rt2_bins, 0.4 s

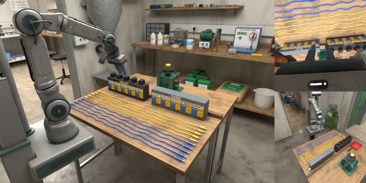R 461 -16 315, 41 5 -91, -11 99 0, 29. Base. Camera -186 -860 664, 61 68 -41, 73 -68 -4

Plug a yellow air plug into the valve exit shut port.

0 152 155 118 129 113 133 204 128 128 128
